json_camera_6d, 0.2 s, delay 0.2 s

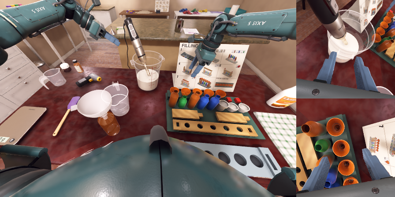R 237 -148 527, -20 60 77, 11 -77 63, 62. L -162 -292 508, 71 28 65, 35 66 -67, 34. Base. Head 5 50. Camera 515, 0 -65 -76
{"right": {"position": [0.237, -0.148, 0.527], "rotation": [-0.973, -0.211, -0.091, 0.108, -0.769, 0.630], "gripper": 0.062}, "left": {"position": [-0.162, -0.292, 0.508], "rotation": [0.609, -0.702, -0.368, 0.352, 0.655, -0.669], "gripper": 0.034}, "base": [0.000, 0.000, 0.000], "head": [0.087, 0.868]}

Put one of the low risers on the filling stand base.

{"right": {"position": [0.241, -0.132, 0.536], "rotation": [-0.997, -0.061, 0.042, 0.074, -0.761, 0.645], "gripper": 0.062}, "left": {"position": [-0.178, -0.243, 0.507], "rotation": [0.931, -0.306, -0.196, 0.116, 0.762, -0.637], "gripper": 0.034}, "base": [0.000, 0.000, 0.000], "head": [0.087, 0.867]}
